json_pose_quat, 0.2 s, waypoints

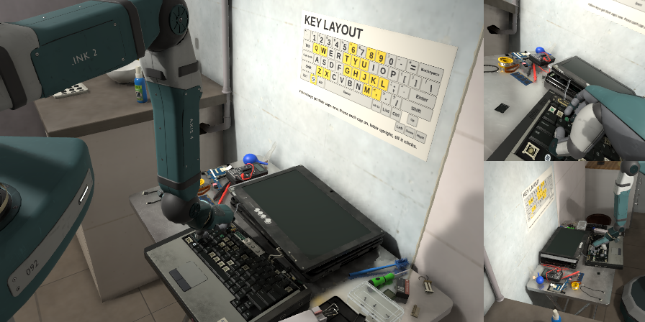R 278 438 34, -18 24 -95, 78 62 1, 17, tips 17 24 107, 17 68 108, 6 43 74. Base. Camera 387 -313 695, -4 86 -51, 100 5 0
{"arm": {"position": [0.278, 0.438, 0.034], "rotation": [0.137, -0.429, -0.890, -0.071], "gripper": 0.017, "thumb": [0.017, 0.024, 0.107], "index": [0.017, 0.068, 0.108], "middle": [0.006, 0.043, 0.074]}, "base": [0.000, 0.000, 0.000]}

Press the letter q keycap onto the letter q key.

{"arm": {"position": [0.266, 0.431, 0.036], "rotation": [0.154, -0.448, -0.880, -0.035], "gripper": 0.015, "thumb": [0.017, 0.024, 0.106], "middle": [0.006, 0.044, 0.073]}}
